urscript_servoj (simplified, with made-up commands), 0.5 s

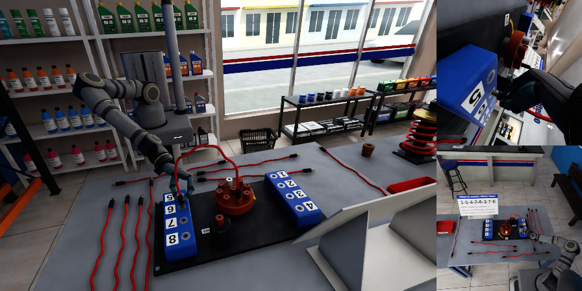R joints 50 68 59 112 -15 -22 -122, 597 91 92, 84 -15 -52, 18 98 1, 10, tips 11 26 104, 16 48 105, 3 48 105. Torso joints 573. Base. Camera 1090 103 531, -86 19 -48, 24 97 -5
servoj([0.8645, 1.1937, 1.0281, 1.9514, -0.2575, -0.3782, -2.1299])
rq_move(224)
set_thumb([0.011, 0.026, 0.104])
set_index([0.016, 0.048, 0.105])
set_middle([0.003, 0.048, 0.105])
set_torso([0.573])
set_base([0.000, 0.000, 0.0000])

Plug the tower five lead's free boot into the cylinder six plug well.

servoj([0.9104, 1.2855, 1.0551, 1.9400, -0.3408, -0.3736, -2.1206])
rq_move(255)
set_thumb([0.014, 0.053, 0.093])
set_index([0.017, 0.033, 0.098])
set_middle([0.004, 0.038, 0.100])
